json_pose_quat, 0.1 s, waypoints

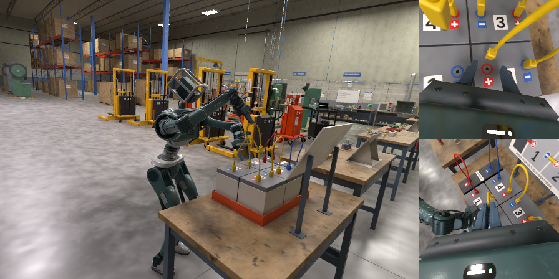R 547 -134 495, 50 49 -72, 69 -72 -1, 6. L 533 -98 261, 49 -41 -77, -66 -75 -2, 50. Base. Camera 813 -1450 665, -35 91 -22, 92 38 7
{"right": {"position": [0.547, -0.134, 0.495], "rotation": [0.144, -0.859, -0.346, -0.348], "gripper": 0.006}, "left": {"position": [0.533, -0.098, 0.261], "rotation": [0.110, 0.880, -0.334, 0.320], "gripper": 0.050}, "base": [0.000, 0.000, 0.000]}

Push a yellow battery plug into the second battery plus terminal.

{"right": {"position": [0.547, -0.134, 0.493], "gripper": 0.000}, "left": {"position": [0.533, -0.099, 0.254], "rotation": [0.111, 0.880, -0.334, 0.320]}}
